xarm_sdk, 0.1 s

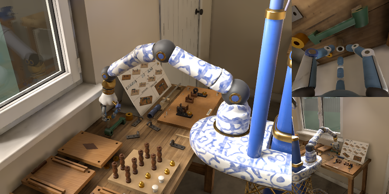R 680 62 65, 15 0 -99, 80 59 12, 35, tips 0 -25 147, 22 13 147, -22 13 147. Base. Camera -153 1141 893, 43 -77 -47, -88 -46 -5
arm.set_servo_cartesian([680.1, 61.8, 65.4, 172.9, 5.2, 126.0])
arm.set_gripper_position(208)
arm.move_thumb(0.0, -25.2, 146.8)
arm.move_index(22.3, 12.7, 147.1)
arm.move_middle(-21.8, 12.8, 146.8)
base.move(0.0, 0.0, 0.0)

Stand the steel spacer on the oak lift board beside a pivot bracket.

arm.set_servo_cartesian([681.4, 62.6, 52.1, 172.9, 5.2, 126.0])
arm.move_index(22.4, 12.7, 147.0)
arm.move_middle(-21.9, 12.8, 146.7)
base.move(-0.2, 0.0, 0.0)
